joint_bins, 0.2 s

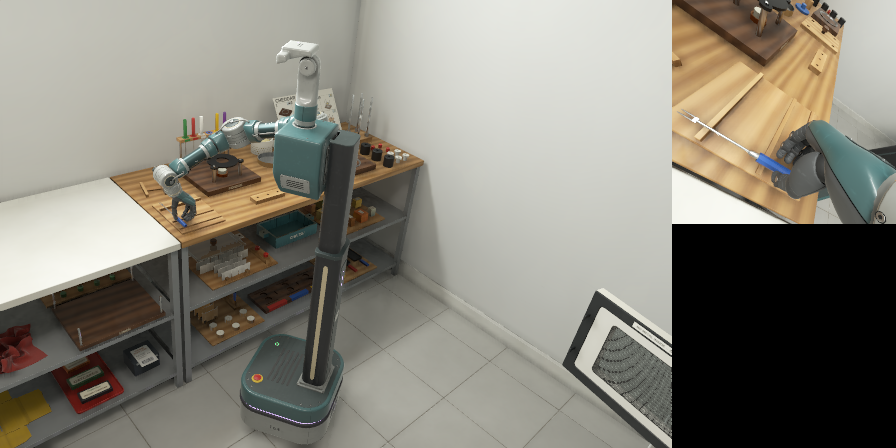R joints 73 8 -106 62 -102 94 2, 551 -34 844, 16 10 -98, -51 -84 -17, 19, tips 15 30 125, 21 64 126, 4 64 126, -12 64 122, -27 66 109. Torso joints 785. Base. Camera -472 1655 2037, 19 -83 -52, -95 -29 11

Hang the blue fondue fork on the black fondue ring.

125 125 127 122 127 125 126 50 128 128 128 128 128 128 128 128 128 128 128 128 128 128 128 128 128 128 128
